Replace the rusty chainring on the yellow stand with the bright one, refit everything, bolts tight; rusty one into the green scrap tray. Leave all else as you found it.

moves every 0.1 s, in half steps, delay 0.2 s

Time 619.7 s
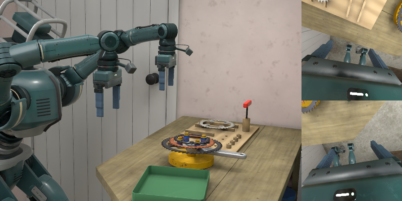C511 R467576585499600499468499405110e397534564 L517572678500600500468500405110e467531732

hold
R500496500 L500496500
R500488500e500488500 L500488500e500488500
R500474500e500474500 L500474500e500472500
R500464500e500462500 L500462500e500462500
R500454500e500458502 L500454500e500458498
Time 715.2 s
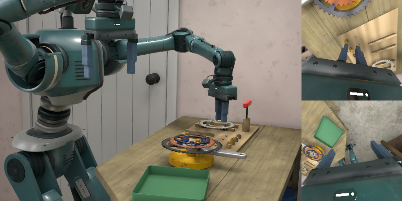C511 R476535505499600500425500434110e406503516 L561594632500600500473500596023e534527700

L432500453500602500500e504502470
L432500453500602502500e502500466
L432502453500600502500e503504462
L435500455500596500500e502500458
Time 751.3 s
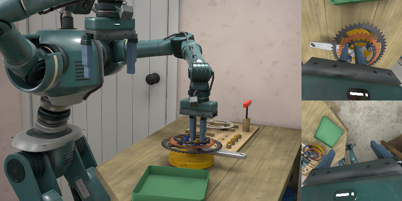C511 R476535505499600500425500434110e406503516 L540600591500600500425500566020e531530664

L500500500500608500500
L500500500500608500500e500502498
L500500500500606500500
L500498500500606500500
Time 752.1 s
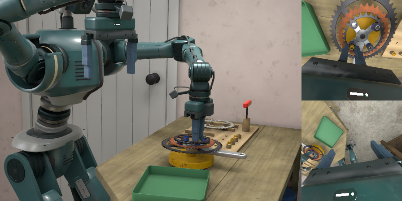C511 R476535505499600500425500434110e406503516 L540600591500600500569500572020e532533664

L500500500500524500500
hold
hold
hold
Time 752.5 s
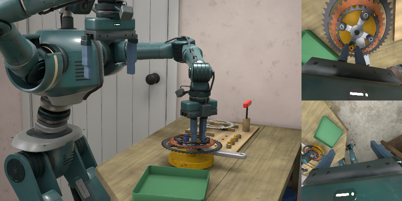C511 R476535505499600500425500434110e406503516 L540600591500600500588500547020e532533664

L500500500500500500480
hold
hold
hold
L502500500500496500500
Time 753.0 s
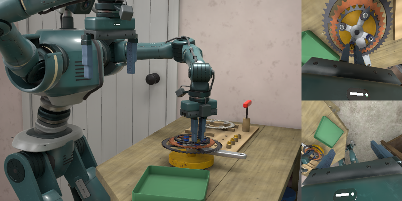C511 R476535505499600500425500434110e406503516 L540600591500600500588500547013e532533664

L502500500500484500500
L502500500500464500500
L502500500500436500500e500494502
L502498500500410500500
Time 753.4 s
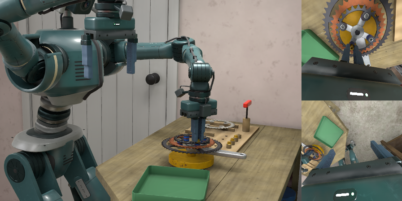C511 R476535505499600500425500434110e406503516 L540600591500600500586500551012e532534664

L502498500500398498500e498488500
L502498500500394498500
L502500500500392500500
L502500500500392500500e498488500
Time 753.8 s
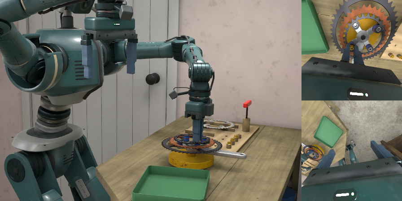C511 R476536505499600500425500434110e406503516 L540600591500600500531500595012e532532664

L502500500500392500500
L502500500500392498500
L502500500500392500500e498490498
L502500500500394500500
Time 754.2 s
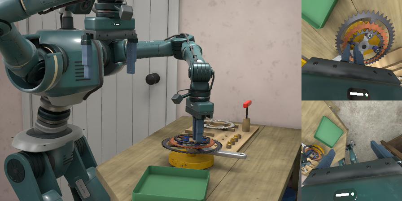C511 R476535505499600500425500434110e406503516 L540600591500600500461500592012e532531664

L502500502500394500500
L502500502502392500500e497486496
L502500502502392500500
L502500502500392500500
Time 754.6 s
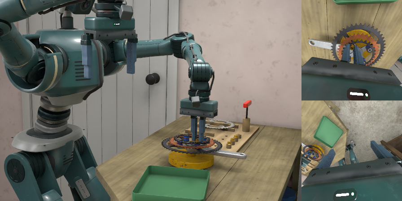C511 R476535505499600500425500434110e406503516 L540600591500600499403500525012e531528663

L502500502500392500500e497486496
L500500502502392500500
L500500502502392500500
L500500502500392500500
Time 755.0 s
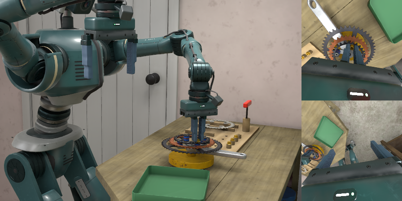C511 R476535505499600500425500434110e406503516 L540600591500600499411500455012e531526663

L500500502500392500500e495482495
L500500502500394500500
L500500502500394500500
L500500502500392500500e495486493
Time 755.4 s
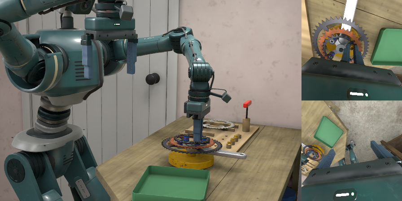C511 R476535505499600500425500434110e406503516 L540600591500600500482500402012e530523662

L500500502500392500500
L500500502500392500500e493482493
L500500502500394500500
L500500502500402500500
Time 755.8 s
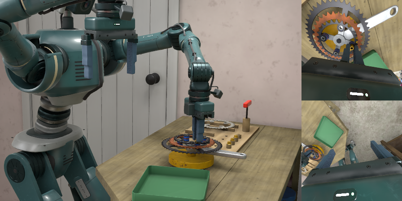C511 R476535505499600500425500434110e406503516 L540600591501600500550499414012e529521661

L502500502500426500500
L502500502500452500510e495488493
L502500502500476500507
L500500500500492500500
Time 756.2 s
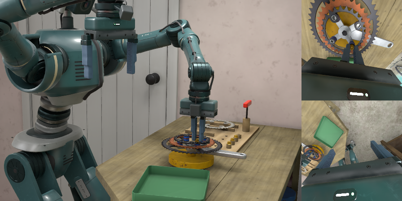C511 R476535505499600500425500434110e406503516 L540600591501600500596499471013e527517660

hold
L498500498500504500500
L498500498500518500500
L500500500500536500500
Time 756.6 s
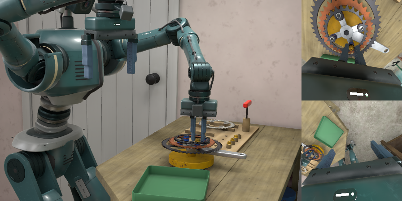C511 R476535505499600500425500434110e406503516 L540600591501600500597499478019e527517660

L500500500500564500500
L500500500500588500500e505512505
L500500500502602500500
L500500500500606500500
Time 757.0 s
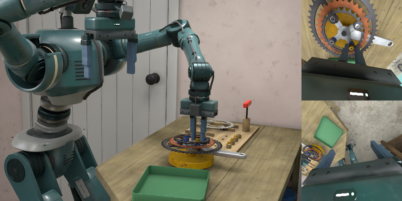C511 R476535505499600500425500434110e406503516 L540600591501600500582499443019e528519661

L500500500500608500500e505512505
L500500500500608500500
L500500500500608500500
L500500500500606500500e505514507
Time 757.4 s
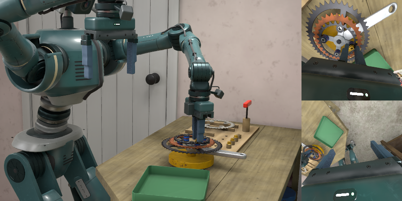C511 R476535505499600500425500434110e406503516 L540599591501600500516500401019e529522662

L500500500500606500500
L500500500502608500500e502510500
L500500500500608500500
L498500500500608500500
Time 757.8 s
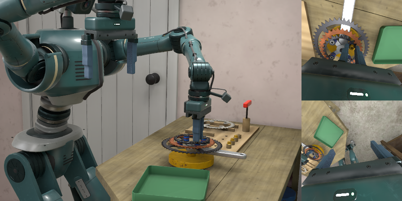C511 R476535505499600500425500434110e406503516 L540600591500600500440500420019e530525663

L500500500500608500500e502508502
L500500500500608500500
L500500500500608500500
L500500500500606500500e502508502
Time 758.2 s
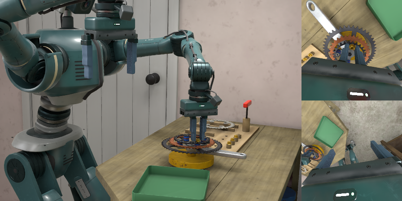C511 R476535505499600500425500434110e406503516 L540599591500600500400500490019e531528664

L500500500500606500500
L500500498500608498500
L500500500500608498500e500504498
L500500500500608500500
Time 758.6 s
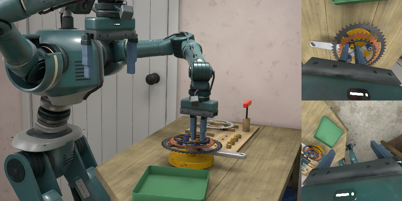C511 R476535505499600500425500434110e406503516 L540599591500600500424500566019e532530664

L500500500500608500500
L500500500500606500500e502506502
L500500500500606500500
L500500500500608500500e500502498
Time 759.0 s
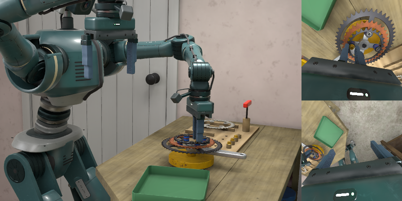C511 R476535505499600500425500434110e406503516 L540600591501600500486500599019e532532664

L500502500500606500500
L500500500500598500500
L500500500500574500500
L500500500500548500500
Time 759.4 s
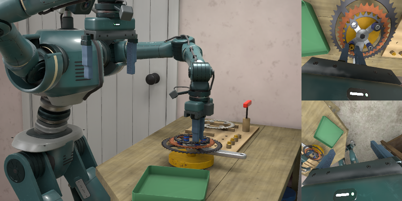C511 R476536505499600500425500434110e406503516 L540600591500600500562500578019e532533664

L500500500500524500500
L500500500500508500500
hold
hold
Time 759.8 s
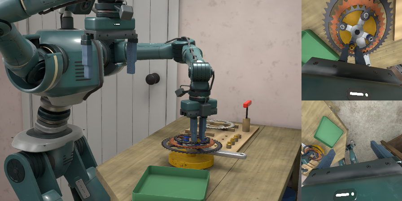C511 R476535505499600500425500434110e406503516 L540600591500600500588500547019e532534665

L500500500500504500500e500494502
L500500500500508500500e500494502
L500500500500510500500e500498502
L500502500500510500500
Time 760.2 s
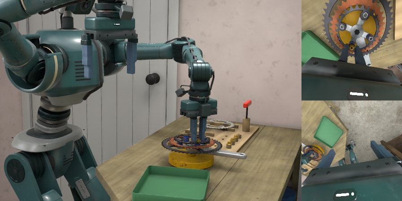C511 R476535505499600500425500433110e406503516 L540599591500600500589500545019e532533665

hold
hold
hold
L500500500500500500490
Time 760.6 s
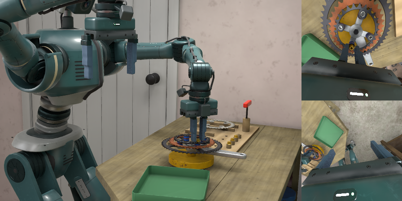C511 R476535505499600500425500434110e406503516 L540600591500600500592500540019e532534665

hold
hold
hold
L502500500500492500500
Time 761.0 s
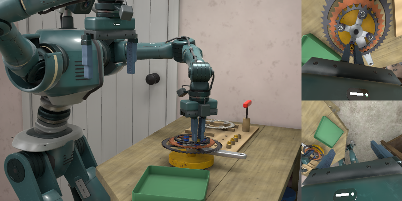C511 R476535505499600500425500434110e406503516 L540600591500600500592500540012e532534665

L502500500500476500497
L502500500500450500497
L502500500500420500497e499490496
L502500500500400500497
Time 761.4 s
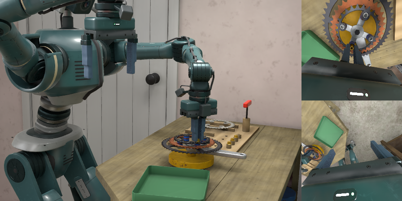C511 R476535505499600500425500434110e406503516 L540600591500600500582500557012e532534665

L502500500500394500497
L502500500500392500497e499490496
L502500500500392500500
L502500500500392498497
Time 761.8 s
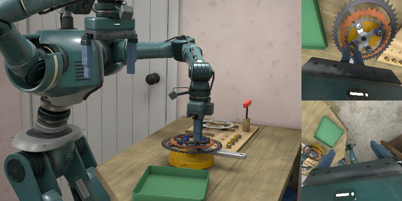C511 R476535505499600500425500434110e406503516 L540600591500600500518500598012e532532664

L502500500502390498497
L502500500500390500500e498488500
L502500500500392500500
L502500502500392500500
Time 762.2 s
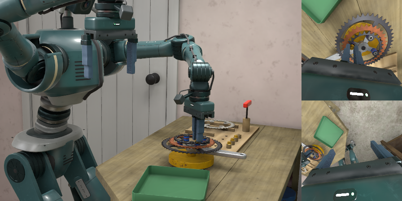C511 R476535505499600500425500433110e406503516 L540600591500600500440500580012e532530664

L502500502500392500500e498490498
L502500502500392500500
L502500500502390500500e495484495
L502500502502390500500
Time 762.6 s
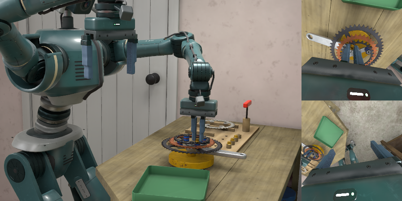C511 R476536505499600500425500434110e406503516 L540600591500600500402500520012e531529664

L502500502500392500500
L502500502500392500500
L502500502502392498500e495484495
L502500502502390500500
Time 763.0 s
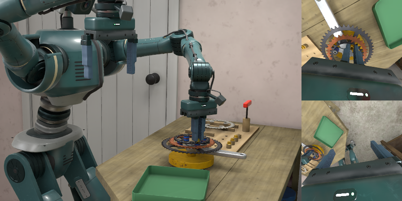C511 R476535505499600500425500434110e406503516 L540599591500600500425500434012e531526663

L502500502500390500500e497486496
L502500502500392498500
L502500502500392498500e495484493
L502498502500392500500
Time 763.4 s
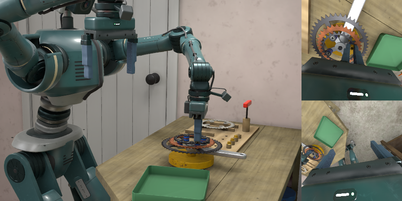C511 R476535505500600500425500434110e406503516 L540599591500600500498500400012e530523662

L502498502500392500500e493480493
L502498502500392500500
L502496502502394500500
L502496502502410500500e491482493
